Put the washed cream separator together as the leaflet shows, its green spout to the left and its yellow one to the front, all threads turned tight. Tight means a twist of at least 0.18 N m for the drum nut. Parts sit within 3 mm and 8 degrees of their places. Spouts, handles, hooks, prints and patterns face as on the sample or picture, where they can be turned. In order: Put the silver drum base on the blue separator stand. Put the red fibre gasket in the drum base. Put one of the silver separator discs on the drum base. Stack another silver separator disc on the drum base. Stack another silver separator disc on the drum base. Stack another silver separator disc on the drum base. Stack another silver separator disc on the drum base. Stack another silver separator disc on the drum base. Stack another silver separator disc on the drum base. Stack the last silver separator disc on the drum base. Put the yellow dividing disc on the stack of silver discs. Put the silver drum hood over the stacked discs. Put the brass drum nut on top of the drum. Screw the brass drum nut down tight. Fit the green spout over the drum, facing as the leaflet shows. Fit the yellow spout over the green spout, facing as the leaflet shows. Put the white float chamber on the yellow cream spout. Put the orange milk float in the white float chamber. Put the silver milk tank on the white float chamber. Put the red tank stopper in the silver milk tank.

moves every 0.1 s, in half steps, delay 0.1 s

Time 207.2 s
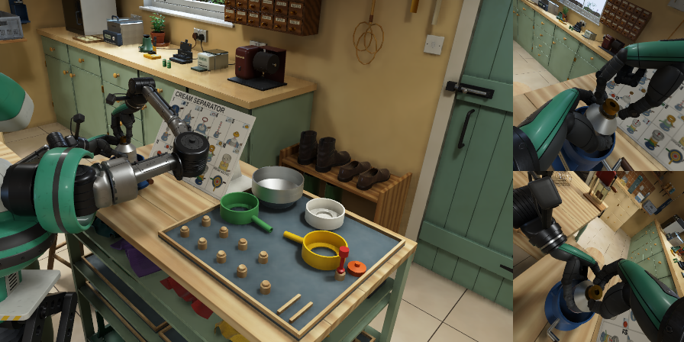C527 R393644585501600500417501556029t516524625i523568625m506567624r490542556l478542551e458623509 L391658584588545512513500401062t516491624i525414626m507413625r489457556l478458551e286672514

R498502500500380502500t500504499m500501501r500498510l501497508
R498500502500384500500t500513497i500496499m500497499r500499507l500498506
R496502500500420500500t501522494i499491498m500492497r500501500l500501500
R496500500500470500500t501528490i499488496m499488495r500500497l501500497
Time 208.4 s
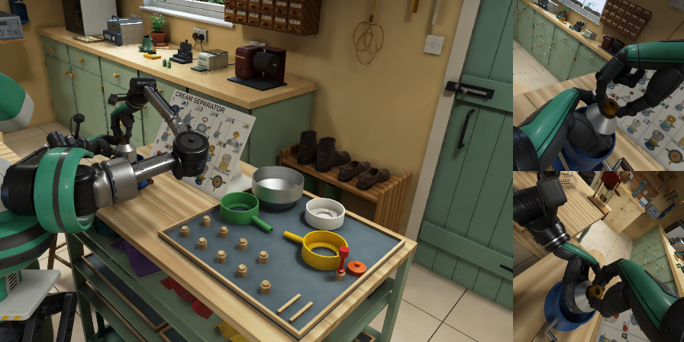C527 R393645585501600500427501568021t517529624i524564625m505566625r490541558l479540552e459622507 L391658585588545512513500401062t517491624i525414626m507413625r489457556l478458551e286672514

R504496502500614500500t499516495m501493497r499501499l500501499e488474512 Lm499512499
R504498504500618498500t499515495
R504496504500620500500m500493498r500501499
R504496504502620500500t501517495m499492497
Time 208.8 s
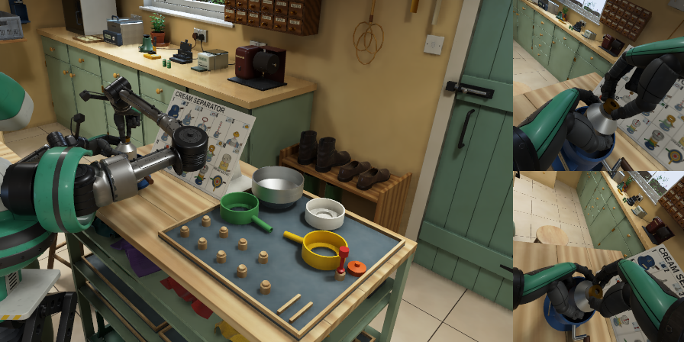C527 R394644585500600500502500600022t516529624i524565625m507566625r490542557l478542551e457618508 L392658584588545512513500401062t517491624i525414626m506413625r489457556l478458551e286672514

R504496504502590498500t500509498i499497499m500496499e447482546
R502496502500542498500t500501500i500501500m501500500r500499500
R502496500498480500500t500499500m500501500
R502498498498422500500i500502500m500502500
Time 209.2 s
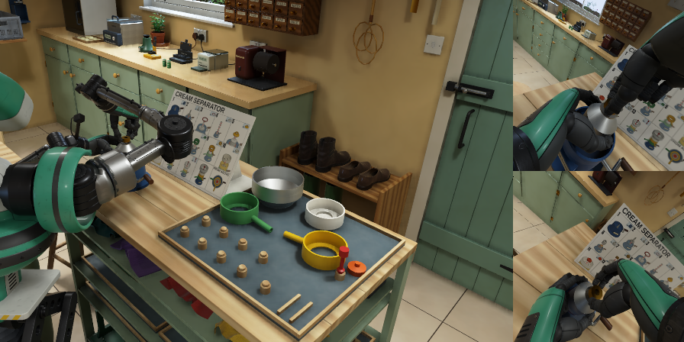C527 R394644586500600500559500581025t516526625i524565625m507566625r490542556l478542551e449615516 L392658585588545512513500401062t517491624i525414626m506413625r489457556l478458551e286672514

R500502498498390500500t500500499i500503500m500503500e564520442
R498502498500380502500m500501500
R496502498500380502500i500501500
R496500500500382502500t499501500i500499500
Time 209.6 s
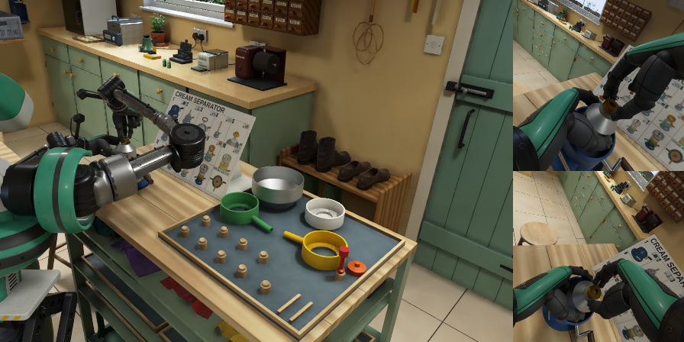C527 R394644585501600499485501599029t517525624i524568625m507569625r490542556l478542551e459619506 L391658584588545512513500401062t516491624i525414626m506413625r489457556l478458551e286672514

R496500500500384504500t499499500i500499500r500499502l500499501e504514496
R498500500500384504500i500501500m500501500r500499504
R498498502500384504500l501497503
R496502502500384504500
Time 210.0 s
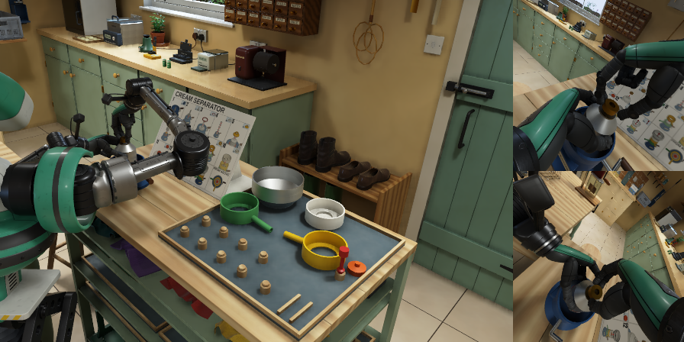C527 R393645585502600500416502554029t516524624i524568625m507569625r490540559l478541552e457622510 L391658584588545512513500401062t516491624i525414626m506413625r489457556l478458551e286672513

R496502502500382504500t499504501i500497501m500496501r500500507l501499507
R496502502500380502500t499501501r500500506e412492571
R496500502500402502500t499499500i500496500m500496500
R496498500500450500500t500506498i500499499m500499498
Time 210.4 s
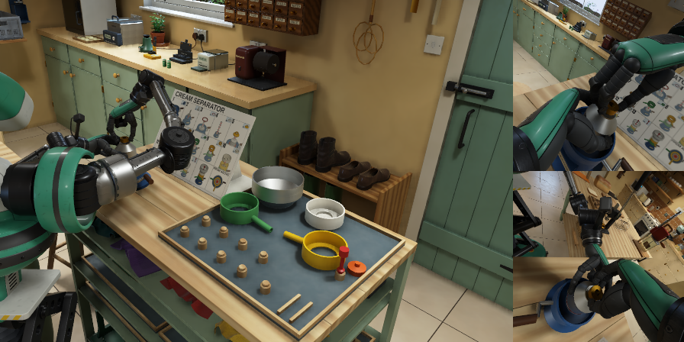C527 R393645585500600500404500472027t516524625i524566626m507566626r490540566l479539559e441622523 L391658584588545512513500401062t516491624i525414626m506413625r489457556l478458551e286672514

R500498500500508500500t501515496i499496498m499496497r500500497l500501498
R502498500500568498500t501524493i499493497m499492496
R502498500500604500500t502528491i498490497m499490496r500500497l501500497e586504437
R502496498500618500500t503523493i499491498r500500497l501500498
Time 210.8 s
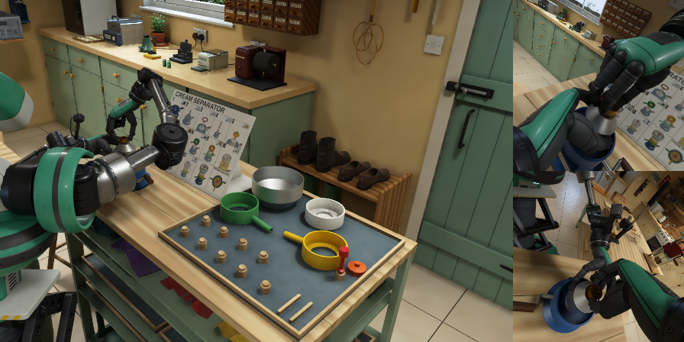C527 R393645585501600500400501491022t515527624i524564624m506564624r490540563l479540557e449623517 L391658585588545512513500401062t516491624i525414626m506413625r489457556l478458551e286672514

R502496500500618502500t504525491i498489497m500489496l501500498
R502496502502616502500r500500497l500500498
R502496500502614500500t504525491i498487496m500487495r500500497l500500498
R502494500502614500500t503524492m500488496l500500498
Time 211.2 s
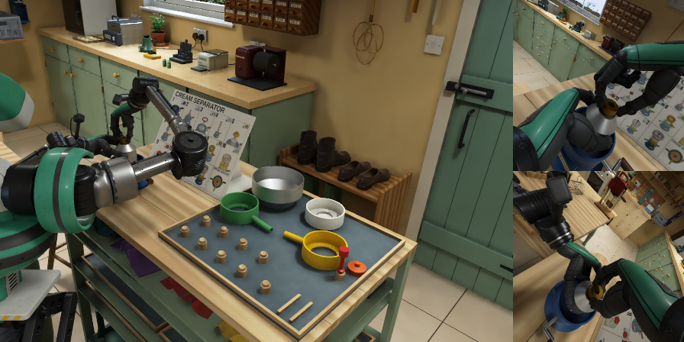C527 R393645585500600500428500570022t515528624i523565625m506565624r490540560l479540555e460622506 L391658584588545512513500401062t516491624i525414626m506413625r489457556l478458551e286672514

R502494502500614500500t503522493i499489497m500489496r500501497l500501498e496474502
R504494504500616500500t503520494i499491498m500491497l500501498
R504494504500618498500t502517495i499492498m500492497
R502496502500620498500t502515496i498494498m500494498r499501499l500501499e440472558
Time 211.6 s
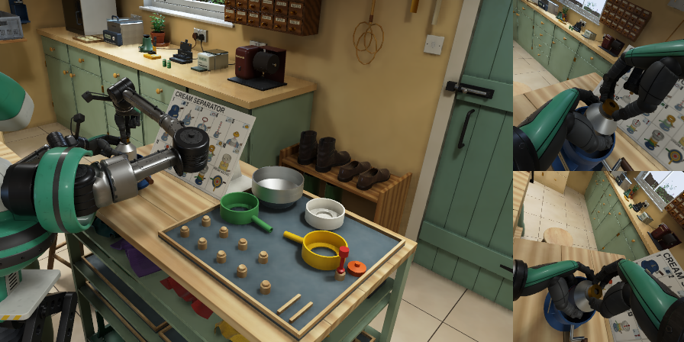C527 R394645585500600500494500600022t515528624i524564625m506564625r490541557l479541552e459618507 L392658584588545512513500401062t516491624i525414626m506413625r489457556l478458551e286672514

R502496502500606498500t502513497i499495499 Lt498476496
R502494502500562498500t502512497m500495498r500501499l500501499
R502494502500522498500t502512497r500502499
Rt502511498i499496499m500496499
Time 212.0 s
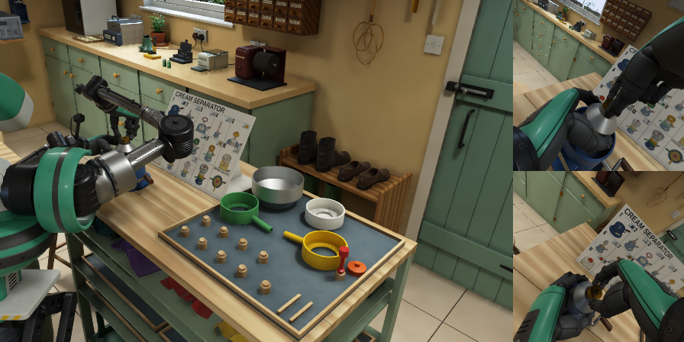C527 R394645586500600500559500581023t515526625i524564625m506564625r490542556l478542551e448614517 L391658585588545512513500401062t516491624i525414626m506413625r489457556l478458551e286672514

Ri499497499
R502496500t502509498m500497499
Rt501504499i500499499m500499499
R502496500498498500500t500500499i501500500m500501500
R500498500498464500500t500499500i500501500
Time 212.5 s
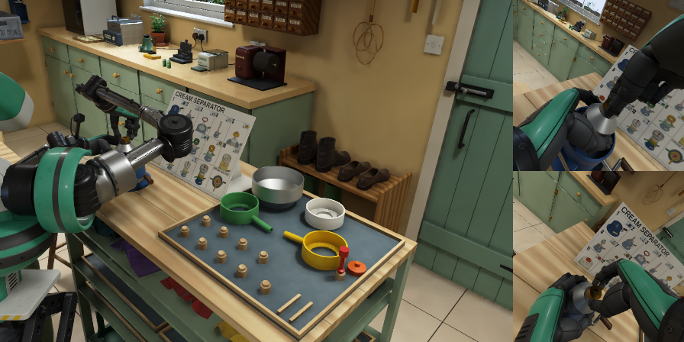C527 R394644586500600501560499580025t515525625i524564625m506564625r490543556l478542551e448614517 L392658585588545512513500401062t516490624i525414626m506412625r489457556l478458551e286672514

R498500500498418502500i500502500m500502500
R500502498498390502500t499499500i500503500m500503500e560518444
R500502496498382500500t499499499i500504500m500504500
R498500496500382502500
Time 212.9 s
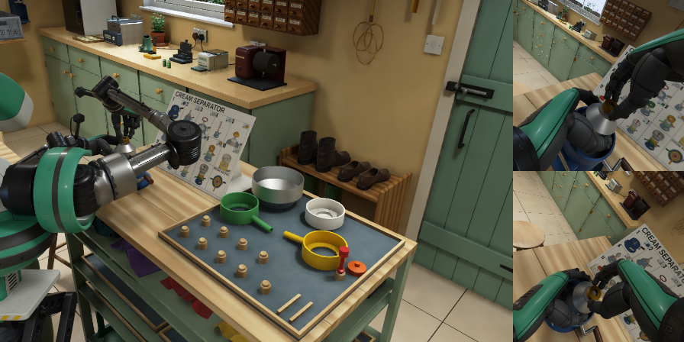C527 R394644586500600500515500599028t516523625i524566625m506566625r490543556l478542551e456616510 L391658584588545512513500401062t515490624i525414626m506412625r489457556l478458551e286672514

R496502498500384502500t500500499i500502500r500499502l500499503
R496502500500386502500t500501500r500498506
R496502502500386502500m500501500r500498504l501498506
R498502502500384502500t500501500r500498506l500499503e467510541
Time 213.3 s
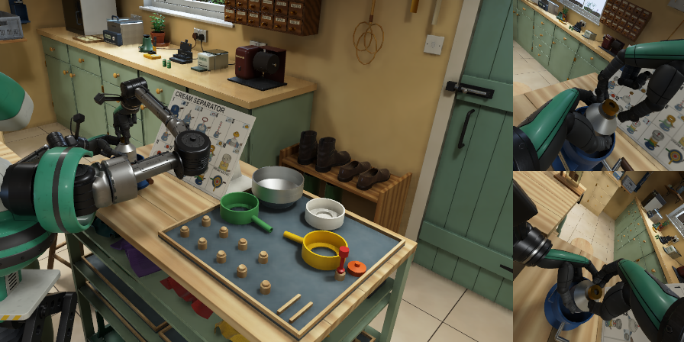C527 R393644585501600500428501569032t515523624i524569625m506569625r490542560l478541553e459622508 L391658584588545512513500401062t515490624i525414626m506412625r489457556l478458551e286672514

R496502500498382502500t500501500r500499505l500500503
R496500500500382502500t500505500i500496500m500496500r500499505l501499504
R496502500500380502500
R498502500500406500500t500499500i500496500m500496500r500500501e420484558
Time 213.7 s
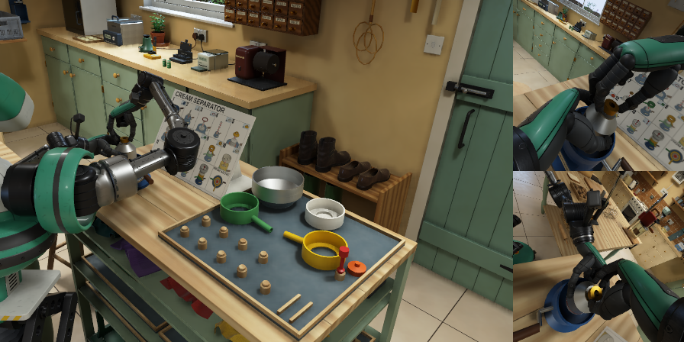C527 R393645585500600501400500490029t516524624i524567625m506568625r490540566l479539559e445623521 L391658584588545512513500401062t515490624i525414626m506412625r489457556l478458551e286672514

R496500500498454500500t500506499i499499500m500499500l500500499
R500498500498514498500t500516496i499496499m500496498r500500497l500500498
R502500500500572498500t502526492i498491497m500492496l501500497
R502500500500608500500t502527491i498489497m499491496r500500497
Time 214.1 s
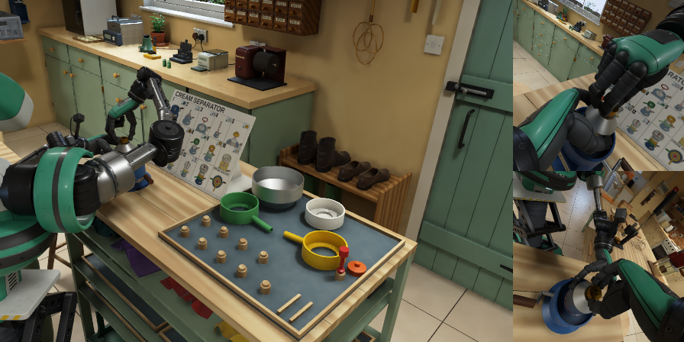C527 R392645585500600500404500473023t515526624i524565625m506564624r490540565l479539558e445622520 L391658584588545512513500401062t515491624i525414626m506412625r489457556l478458551e286672514

R502498498500618500500t504527491i498487496m499489496r500500497l501501497e582500429
R502498500500618500500r500500497
R502496500502616500500r500500497l500500498
R502496500502614500500t504523492i499488496m500490496r500500497l500500498
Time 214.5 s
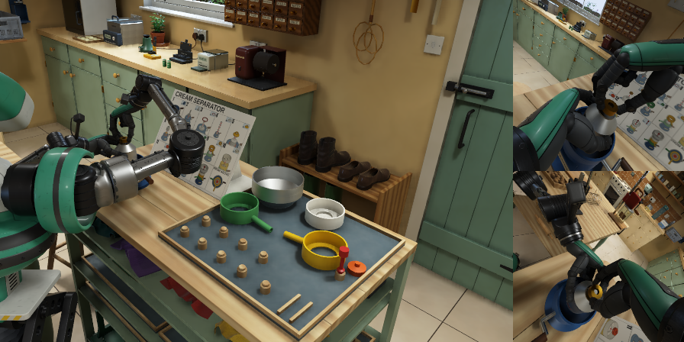C527 R393645585501600499417501555021t515528624i523565625m505564624r490540561l479540555e459621507 L391658584588545512513500401062t515491624i525414626m506412625r489457556l478458551e286672514

R504496502502612500500t503520494i499489497m500492497l500500498
R504496502502614500500t503517495i499491497m500493498r500501497l500501498e494474504
R504496502502618498500t503515496i498492498m500494498
R504496504500620498500t503514496i498493498m500495498l500501499 Lt500476497i498512499
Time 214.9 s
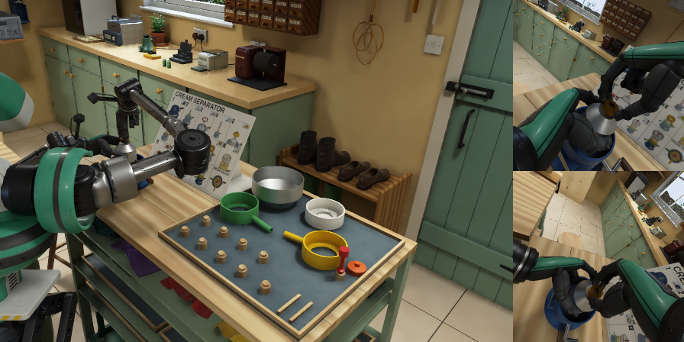C527 R394645585499600499474501597022t515528624i524565625m506564624r490540558l479540553e460619505 L392658584588545512513500401062t515491624i525414626m506412625r489457556l478458551e286672514

R502496504500620498500t502513496r499501499l500501499
R504496504502602496500t501508498i499496499m500497499r500501500e436472554
R502496502502556496500t500502500i500499500m500499500r500500501l500499500
R502496500500500498500t499500500i501501500m500501500r500499500l500499501
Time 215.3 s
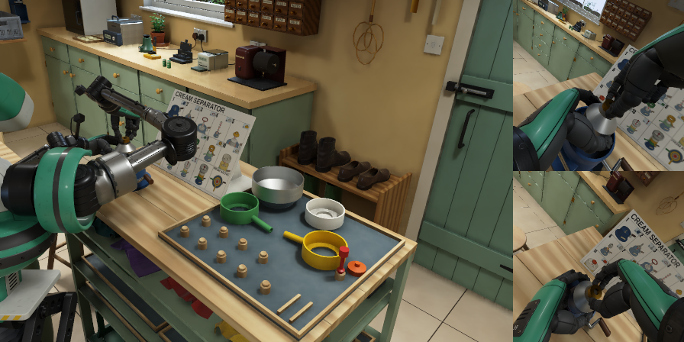C527 R394645586499600500554500584023t515527624i523565625m506564624r490541557l478541551e449614516 L392658585588545512513500401062t516491624i524414625m506413625r489457556l478458551e286672514

R502498500498440500500t500500499i500502500m500502500
R500498500498400500500t500500499i500503500m500503500
R500500498498384500500t500499500i500503500m500503500
R498500498500380500500t500499500e543520453
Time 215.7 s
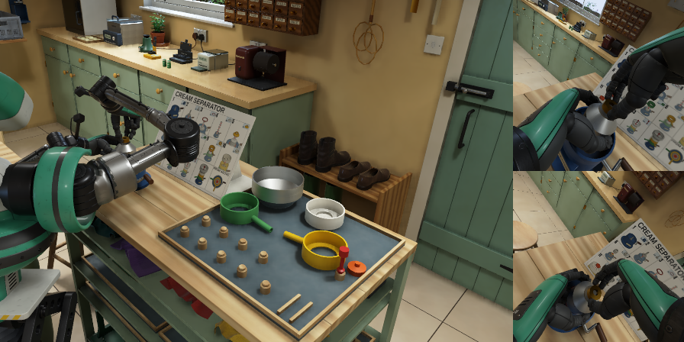C527 R394644585500600499514501599028t515524624i524567625m506566624r490540557l478540552e457617509 L392658584588545512513500401062t516491624i524414625m506413625r489457556l478458551e286672513

R498500498500382502500r500500502l501500501
R498500498500384502500m500501501r500500504
R498500500500384502500t500501500i500501500m500501501r500499504l501499505
R496500502502384502500r500500502
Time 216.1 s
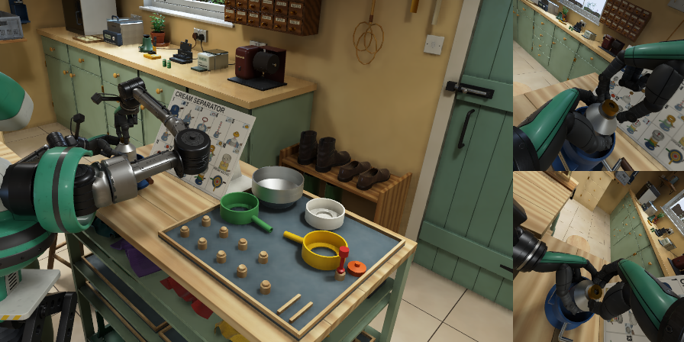C527 R394645585501600499434501575031t515523624i524569625m506568625r490540560l479540553e459621507 L391658584588545512513500401062t516491624i524414625m506413625r489457556l478458551e286672513

R496500502500384502500m500501500r500500502
R496502500500382502500t500503500i500497500m501497500r500501505l500500503e438502562
R496502500500382502500t499500500i500496500m501496500
R498500502500392500500i500496500
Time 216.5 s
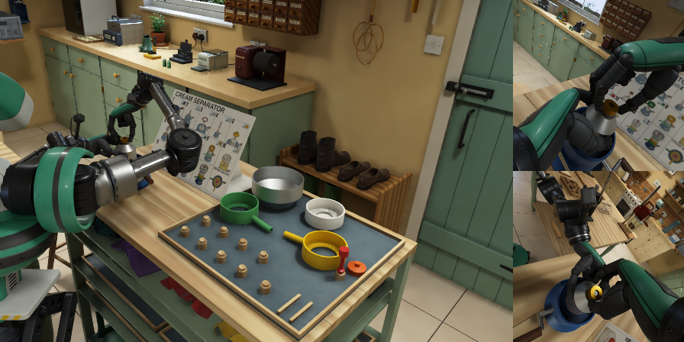C527 R393645585500600500400500499029t516524624i524568625m506567625r490540564l479539558e447622519 L391658584588545512513500401062t516491624i524414625m506413625r489457556l478458551e286672514

R498500500498434500500t500505499i499500500m500499499
R498500500498488500500t501515497i499497499m499496498r500500498l500500498
R502500500500550498500t502524493i499492497m499492496r500500497e545502469
R502500498500596498500t502528491i499489497m499490496r500500497l501500497
